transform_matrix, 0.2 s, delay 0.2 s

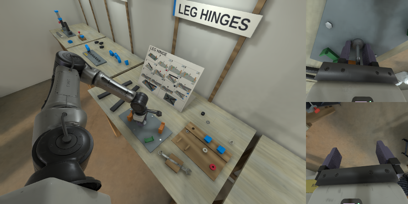R 299 -359 257, 0 0 -100, 0 -100 0, 94. L 276 465 17, 0 0 -100, -65 -76 0, 34. Base. Head 68 49. Camera 189 72 646, 25 61 -75, 93 -37 0
right matrix: 1.000 0.000 0.000 0.299 0.000 -1.000 0.000 -0.359 0.000 0.000 -1.000 0.257; gripper: 0.094
left matrix: 0.758 -0.653 0.000 0.276 -0.653 -0.758 0.000 0.465 0.000 0.000 -1.000 0.017; gripper: 0.034
base: 0.000 0.000 0.000
head: 1.187 0.855

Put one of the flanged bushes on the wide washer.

left matrix: 0.760 -0.650 0.001 0.284 -0.650 -0.760 0.000 0.459 0.000 -0.001 -1.000 0.058
head: 1.185 0.855
